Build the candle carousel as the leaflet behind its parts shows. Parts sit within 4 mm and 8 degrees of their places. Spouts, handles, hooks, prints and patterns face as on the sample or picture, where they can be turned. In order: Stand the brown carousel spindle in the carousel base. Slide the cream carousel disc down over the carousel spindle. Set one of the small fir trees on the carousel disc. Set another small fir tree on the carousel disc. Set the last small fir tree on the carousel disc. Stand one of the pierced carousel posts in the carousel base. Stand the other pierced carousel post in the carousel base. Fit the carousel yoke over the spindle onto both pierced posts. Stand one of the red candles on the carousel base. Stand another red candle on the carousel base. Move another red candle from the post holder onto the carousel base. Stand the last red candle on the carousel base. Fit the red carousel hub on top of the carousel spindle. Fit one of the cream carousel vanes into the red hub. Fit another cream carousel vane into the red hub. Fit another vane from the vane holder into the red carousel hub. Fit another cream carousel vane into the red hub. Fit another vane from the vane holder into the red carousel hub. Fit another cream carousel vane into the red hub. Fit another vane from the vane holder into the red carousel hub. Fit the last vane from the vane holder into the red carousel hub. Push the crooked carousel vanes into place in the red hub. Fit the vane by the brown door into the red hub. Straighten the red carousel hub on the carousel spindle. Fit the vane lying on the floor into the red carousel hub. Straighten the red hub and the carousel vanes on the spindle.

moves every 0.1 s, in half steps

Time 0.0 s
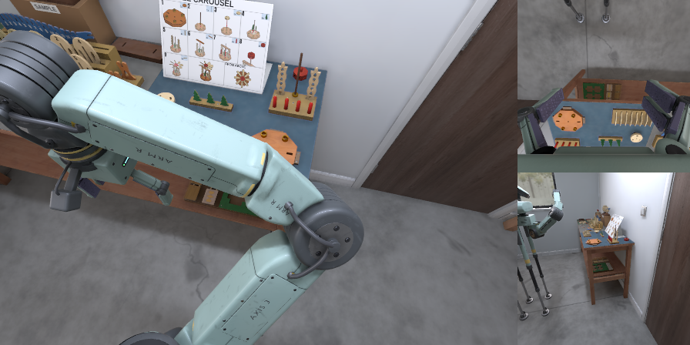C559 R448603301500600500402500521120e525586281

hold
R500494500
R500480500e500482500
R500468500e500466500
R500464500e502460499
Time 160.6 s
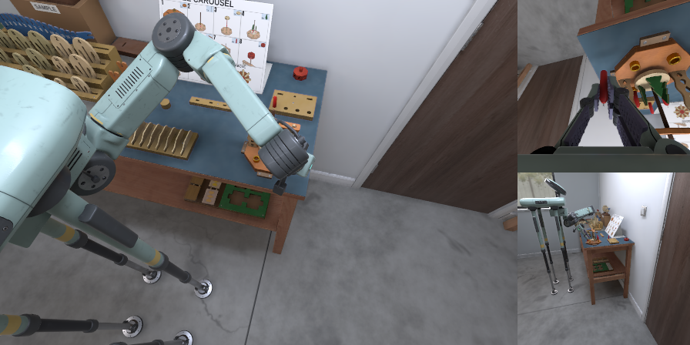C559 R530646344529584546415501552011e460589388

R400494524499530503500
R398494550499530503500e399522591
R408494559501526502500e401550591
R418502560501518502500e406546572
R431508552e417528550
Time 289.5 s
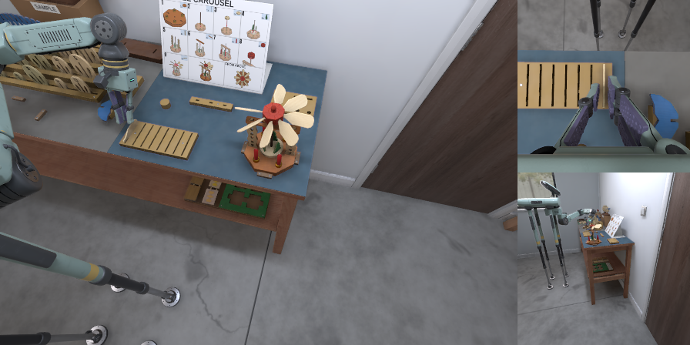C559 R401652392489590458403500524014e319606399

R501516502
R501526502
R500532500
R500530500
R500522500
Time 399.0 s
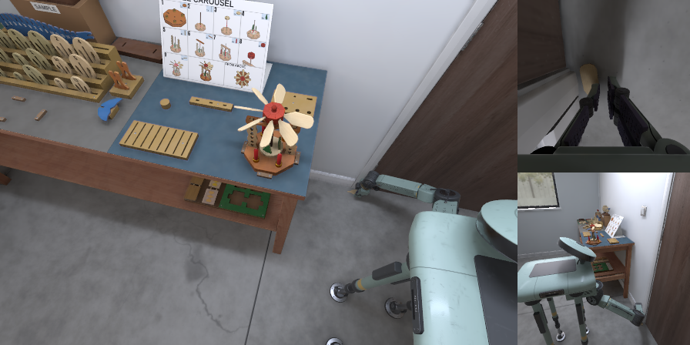C559 R664873432503599512480512403013e712763368

R502514514498500501500
R505516515
R504516511
R500514506
R499512504500500500500
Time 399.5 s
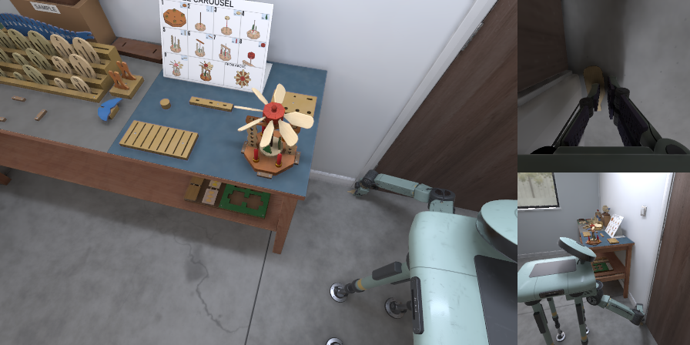C559 R665877435503599511480511403013e709765369

R501510502
hold
hold
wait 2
R500502500
hold
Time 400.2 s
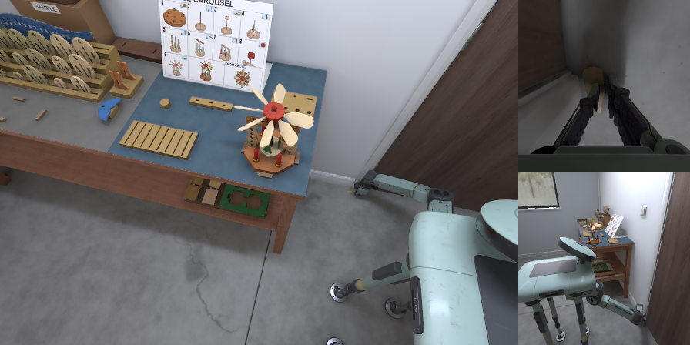C559 R665878435503599511480511403013e708766369

R500502500
R500502500
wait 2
R499502496
R498502492
R495502485
R496502480498500501500
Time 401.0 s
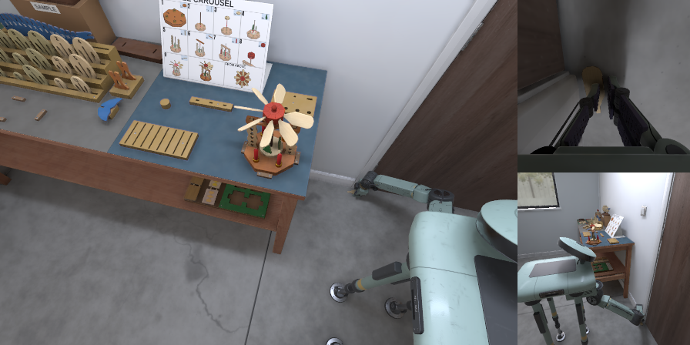C559 R664878434503599511480511403013e709766369

R496502480
R495502478
R495502478
R495502478e510510484
R494502481e508516480
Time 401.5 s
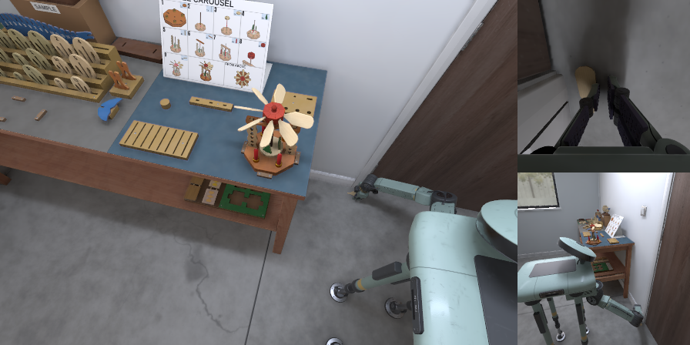C559 R663878428503599510480511403013e711767366

R494500481e508518479
R494500483e508516479
R496500482e508516479
R497502484e506518479
R497500490e503516482
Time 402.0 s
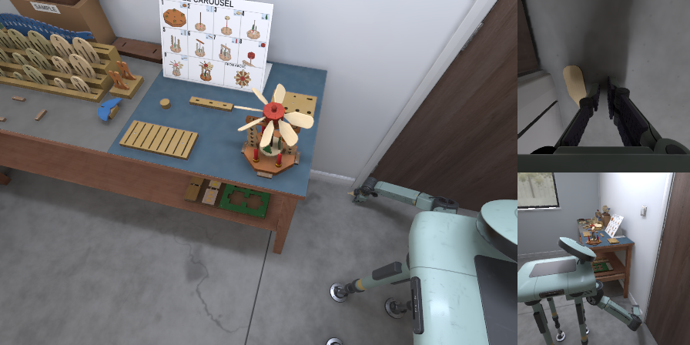C559 R662879424503599510480510403013e713771360

R498500494
hold
hold
R500494500
R501490502498498501540
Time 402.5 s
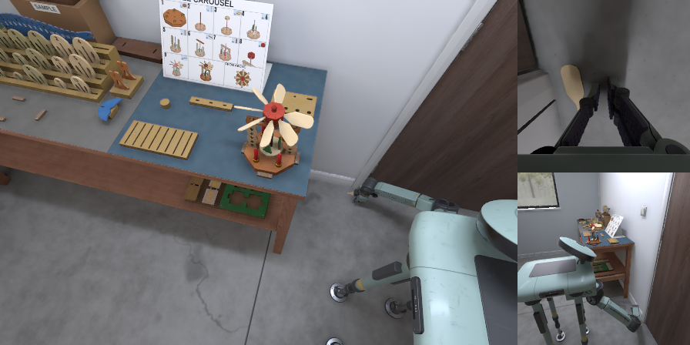C559 R661878423503599510480510402013e714773359

R502490508496496501540
R504496513496494501540
R506500517496494501540
R506502519494496502540
R508502518494496502535
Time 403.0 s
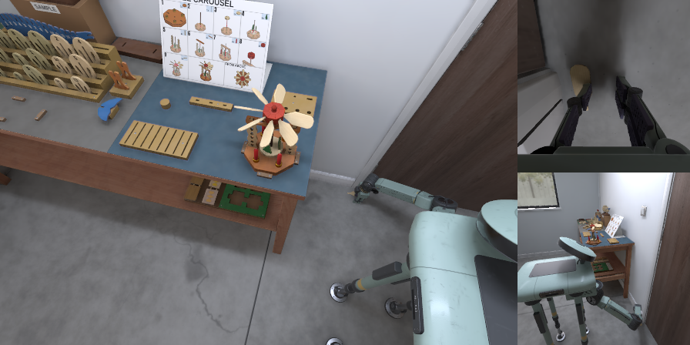C559 R663877427501600506484506401045e712771362

R507502517494494500500
R506502519496494499500
R506500519496496501500
R505502515496496501500
R506502513
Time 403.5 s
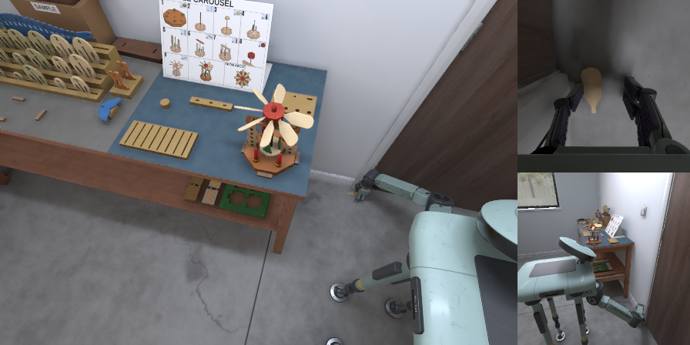C559 R665878431500600501489501401066e709771365

hold
R501500504500500500500
R500500500
hold
hold
R501502502500498500500
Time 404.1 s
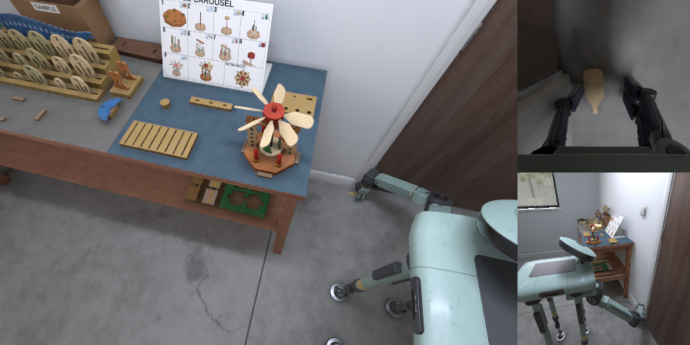C559 R665878432500600501489501401066e708771366

R501502504
R501506504
R503508501
R502508499
R500506500
